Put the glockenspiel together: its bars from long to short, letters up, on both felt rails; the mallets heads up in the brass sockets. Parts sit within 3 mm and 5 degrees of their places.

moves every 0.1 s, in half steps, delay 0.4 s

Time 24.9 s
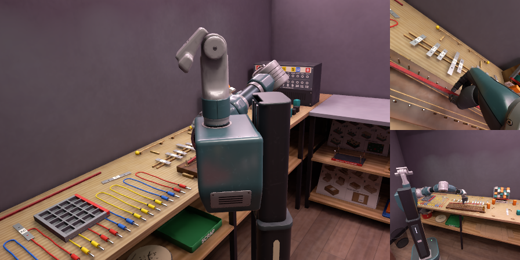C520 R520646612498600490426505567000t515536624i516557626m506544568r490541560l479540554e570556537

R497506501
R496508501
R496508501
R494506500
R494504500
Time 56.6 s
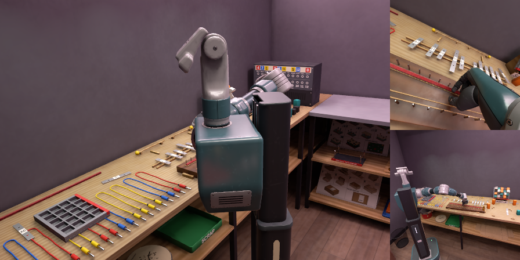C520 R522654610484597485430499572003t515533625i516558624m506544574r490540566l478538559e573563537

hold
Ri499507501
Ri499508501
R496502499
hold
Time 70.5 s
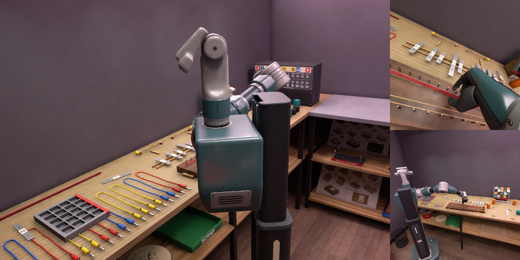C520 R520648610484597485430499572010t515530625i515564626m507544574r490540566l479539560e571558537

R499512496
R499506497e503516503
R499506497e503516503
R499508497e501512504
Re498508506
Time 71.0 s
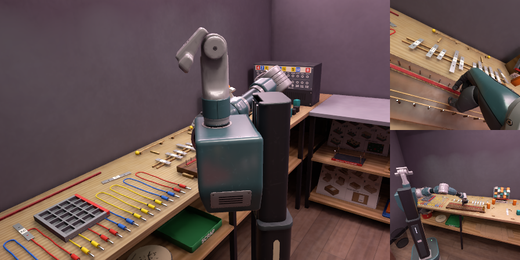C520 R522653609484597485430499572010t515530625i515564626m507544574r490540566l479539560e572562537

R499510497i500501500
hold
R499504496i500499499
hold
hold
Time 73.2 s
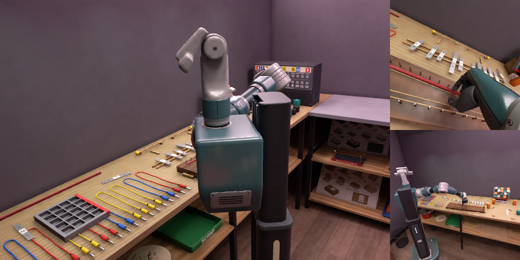C520 R522650609484598485430499572009t515530625i515562625m507544574r490540566l479539560e571558537

R499498497
R499490497e499496504
R497474497e499480504
R497458497e499466504
R499448497e499458502
R499446497e499456504
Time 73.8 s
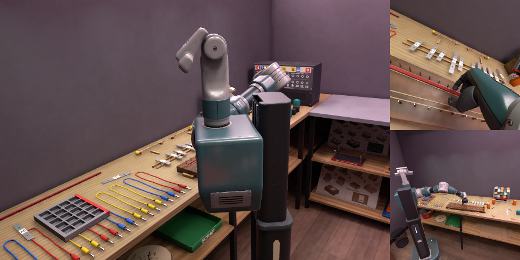C520 R522649609484597485430499572010t515530625i515565625m507544574r490540566l479539560e571557537

R498450499e498458506
R496454499e498458506
R497454497e498458506
R497454497e498460506
R499462497e498466506
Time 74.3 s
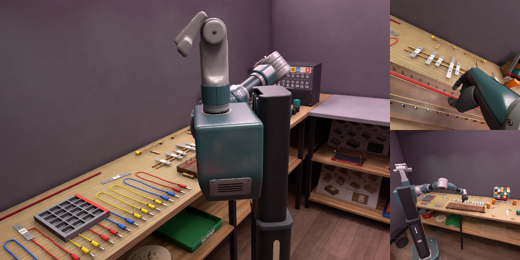C520 R522637609484598485430499572010t515530625i515565625m507544574r490540566l479539560e571546536

R498478499e499480508
R498494499
hold
hold
hold
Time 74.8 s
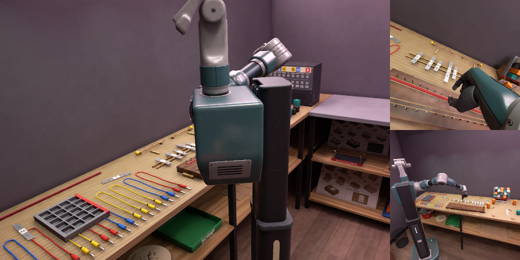C520 R522627609484598485430499572010t515530625i515565625m507544574r490540566l479539560e571535537

hold
R497498497
R488498498500498500500
R474498497499494497500
R455498496497488497500e477506528
R436500496495484496500e473512533
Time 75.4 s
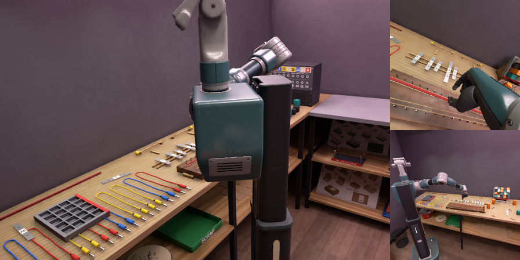C520 R522627610484597485430499572010t515530625i515565625m507544574r490540566l479539560e571535537

R422500493494482494500e466514541
R409502488492478493500e458514546
R395502484493474491500e449516552
R382506479493472489500e442520556
R374508472492472487500e432524559
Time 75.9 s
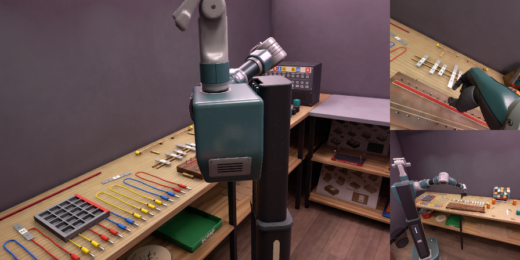C520 R510627609489597480423504564010t515530625i515565625m507544574r490540566l479539560e566536543

R366510465493472485500e424528558
R362512457495472483500e416534557
R357514449498472482500e408540554
R355516442500474483500e401544550
R353516436504478484500e395546543
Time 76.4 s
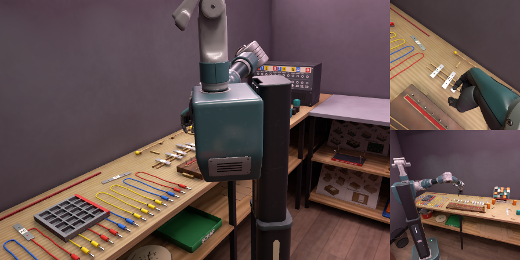C520 R480629603505596472411517542010t515530625i515565625m507544574r490540566l479539560e550540556

R353514430507480488500e392550535
R351512423510484489500e386556527
R353510418513490494500
R357508413513496498500
R361502408512500502500
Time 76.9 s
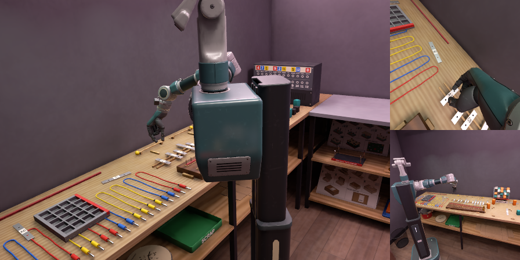C520 R443633589525594477407531522010t515530625i515565625m507544574r490540566l479539560e525551568

R364496404512504508500
R371492405510508512500e401568479
R381488404509514516500e410572472
R393486408504518518500e419570466
R402478412501522522500e424562462
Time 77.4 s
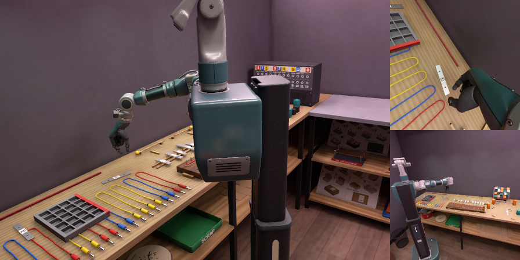C520 R405635568527595488407530522010t515530625i515565625m507544574r490540566l479539560e496567570

R413476418499524521500e431564456
R423474424497526520500e438558454
R433476431495526519500e447554453
R443476439493526519500e454546456
R455478448491524518500e462540459
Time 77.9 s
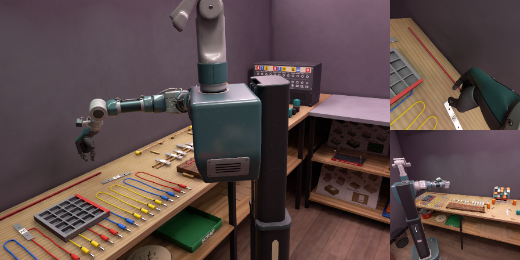C520 R376631545510599488409514538010t515530625i515565625m507544574r490540566l479539560e475584561

R462478457492522516500e469536461
R472482465493520512500e474530465
R479488471494516511500e479524471
R486490480495512507500e487518478
R492492487496508505500e491512484
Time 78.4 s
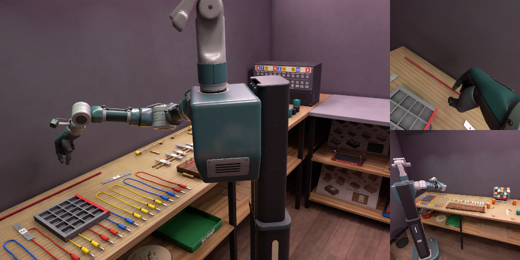C520 R360625530490598481418503558010t515530625i515565625m507544574r490540566l479539560e463596549

hold
R501498496
hold
hold
hold
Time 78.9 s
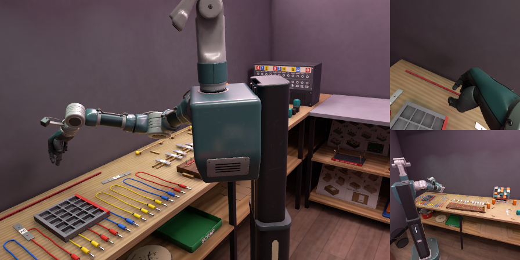C520 R356623525483596479424501565010t515530625i515565625m507544574r490540566l479539560e460600544

hold
R505496498
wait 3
R498500499
R491500501
R480508503
R468520507
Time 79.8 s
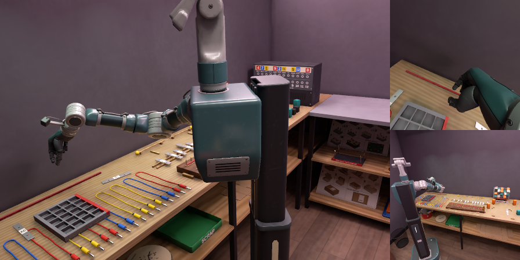C520 R356623525483596479424501565010t515530625i515565625m507544574r490540566l479539560e460600545

R458534510
R451544512499502502500
R451548512
R455546512
R464540511
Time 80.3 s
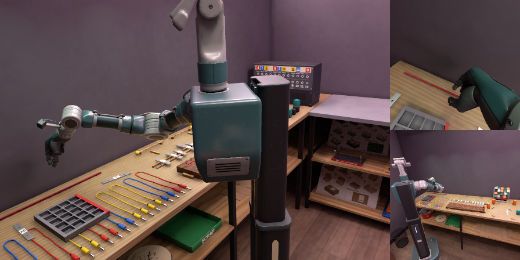C520 R350627527483596479424501565010t515530625i515565625m507544574r490540566l479539560e456600541

R474532508
R486522503
R494512500
hold
hold
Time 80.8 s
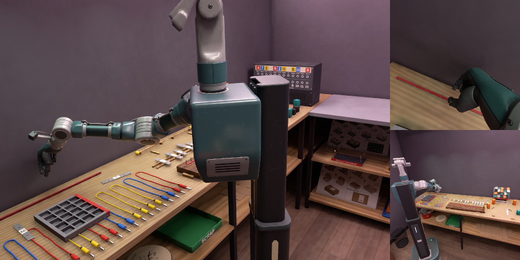C520 R338638531483596478425501566010t515530625i515565625m507544574r490540566l479539560e449601533

R503498499
hold
hold
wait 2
R504504499
R504512499
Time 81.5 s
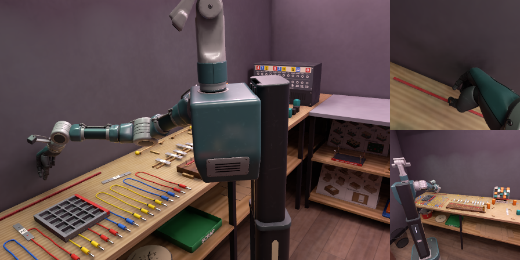C520 R337640531482596478425501566010t515530625i515565625m507544574r490540566l479539560e448601531

R505528504
R504540506
R506552506501498498500
R506556506
R507554505
R506548502
R504540499
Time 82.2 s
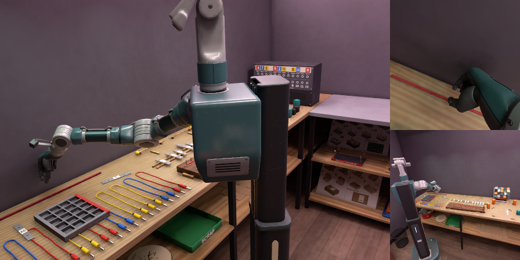C520 R338647532482596478425501566010t515530625i515565625m507544574r490540566l479539560e449603530

R503534499
R503526497
R503520497
R503512499
R503508499
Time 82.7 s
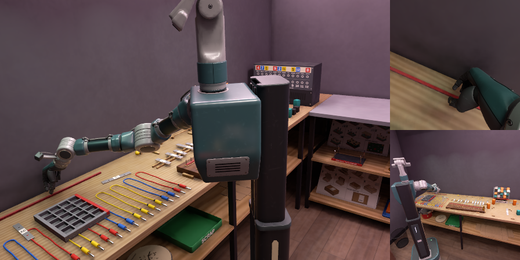C520 R338660534483596478424501565010t515530625i515565625m507544574r490540566l479539560e449606527

Rt500501500
hold
hold
Ri499500501
hold
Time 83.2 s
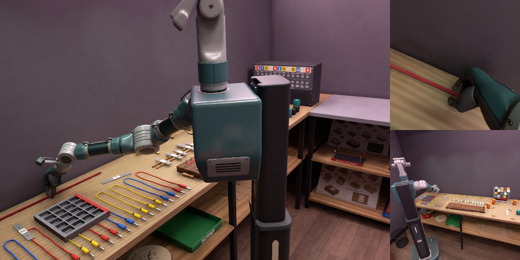C520 R338664533483596478424501565010t515529625i515564625m507544574r490540566l479539560e448607526

hold
Rt500502499
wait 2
R505504498t500499500
R504502499i499503500
R504500499
